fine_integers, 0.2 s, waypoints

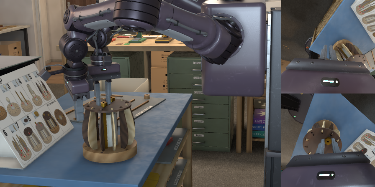R 456 55 195, 0 0 -100, 80 60 0, 23. L 468 235 199, 6 -19 -98, 55 -81 19, 8. Base. Camera -27 1445 574, 24 -94 -24, -97 -24 -4
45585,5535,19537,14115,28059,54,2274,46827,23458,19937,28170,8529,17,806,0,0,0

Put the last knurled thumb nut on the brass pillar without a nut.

45531,5470,19467,20271,23985,28,1674,46821,23441,19941,28186,8531,27,903,2,4,1
